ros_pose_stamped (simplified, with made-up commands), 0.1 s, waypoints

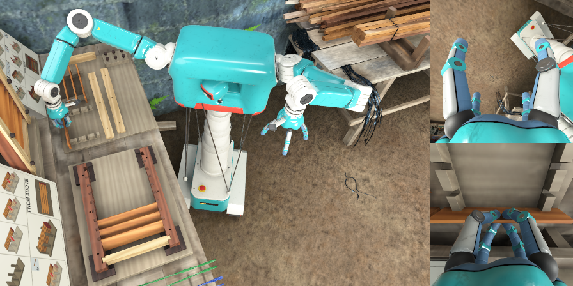R 264 -671 56, -1 1 -100, 96 -29 -1, 9, tips 0 -12 123, 11 0 123, 0 10 123, -10 0 123. L 414 236 343, 0 0 -100, 0 -100 0, 126, tips 0 73 123, 73 0 123, 0 -73 123, -73 0 123. Base. Camera 1142 13 1253, -59 -1 -81, -10 99 6
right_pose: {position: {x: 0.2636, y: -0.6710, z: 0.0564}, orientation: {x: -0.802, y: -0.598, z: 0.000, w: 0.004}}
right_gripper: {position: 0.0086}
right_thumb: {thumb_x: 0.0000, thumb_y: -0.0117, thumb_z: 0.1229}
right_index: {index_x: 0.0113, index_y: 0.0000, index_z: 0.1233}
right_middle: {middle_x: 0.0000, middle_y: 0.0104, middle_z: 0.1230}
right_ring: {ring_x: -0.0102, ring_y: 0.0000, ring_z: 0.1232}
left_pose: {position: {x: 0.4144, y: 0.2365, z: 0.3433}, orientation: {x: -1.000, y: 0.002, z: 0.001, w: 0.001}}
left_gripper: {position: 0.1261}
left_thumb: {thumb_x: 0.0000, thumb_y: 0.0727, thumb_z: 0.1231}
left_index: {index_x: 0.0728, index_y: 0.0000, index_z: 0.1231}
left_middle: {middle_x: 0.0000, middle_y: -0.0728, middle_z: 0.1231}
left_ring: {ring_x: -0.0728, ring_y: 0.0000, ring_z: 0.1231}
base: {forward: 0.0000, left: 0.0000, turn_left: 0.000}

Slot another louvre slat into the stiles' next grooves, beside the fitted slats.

right_pose: {position: {x: 0.2635, y: -0.6704, z: 0.0802}, orientation: {x: -0.799, y: -0.602, z: -0.003, w: -0.002}}
right_gripper: {position: 0.0000}
right_thumb: {thumb_x: 0.0000, thumb_y: -0.0038, thumb_z: 0.1189}
right_index: {index_x: -0.0027, index_y: 0.0000, index_z: 0.1159}
right_middle: {middle_x: 0.0000, middle_y: -0.0021, middle_z: 0.1160}
right_ring: {ring_x: 0.0032, ring_y: 0.0000, ring_z: 0.1158}
left_pose: {position: {x: 0.4142, y: 0.2366, z: 0.3433}, orientation: {x: -1.000, y: -0.002, z: -0.001, w: 0.001}}
base: {forward: 0.0000, left: 0.0000, turn_left: -0.001}
